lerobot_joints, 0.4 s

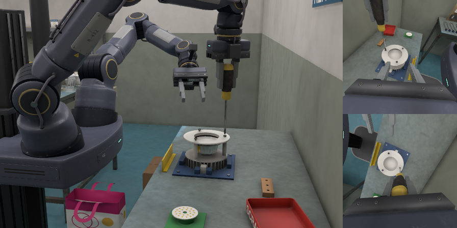R joints -21 46 19 66 -27 83 -75, 510 22 249, -2 4 -100, 89 47 0, 29. L joints 74 45 79 122 -17 35 -69, 404 130 183, 22 -79 -57, -96 -27 0, 52. Torso joints 505. Base. Camera 543 -1013 415, -17 95 -24, 98 18 0
{"right_j1.pos": -21.1, "right_j2.pos": 45.7, "right_j3.pos": 18.8, "right_j4.pos": 66.2, "right_j5.pos": -27.1, "right_j6.pos": 82.5, "right_j7.pos": -75.1, "right_grip.pos": 26, "left_j1.pos": 74.0, "left_j2.pos": 44.6, "left_j3.pos": 79.3, "left_j4.pos": 121.9, "left_j5.pos": -16.5, "left_j6.pos": 35.4, "left_j7.pos": -68.8, "left_grip.pos": 48, "t1.pos": 504.7, "forward.pos": 0.0, "left.pos": 0.0, "turn_left.pos": 0.0}

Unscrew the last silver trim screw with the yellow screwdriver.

{"right_j1.pos": -28.1, "right_j2.pos": 43.4, "right_j3.pos": 6.5, "right_j4.pos": 68.5, "right_j5.pos": -20.6, "right_j6.pos": 77.9, "right_j7.pos": -21.4, "right_grip.pos": 0, "left_j1.pos": 73.9, "left_j2.pos": 44.6, "left_j3.pos": 79.3, "left_j4.pos": 121.9, "left_j5.pos": -16.6, "left_j6.pos": 35.4, "left_j7.pos": -68.8, "left_grip.pos": 48, "t1.pos": 504.8, "forward.pos": 0.0, "left.pos": 0.0, "turn_left.pos": 0.0}
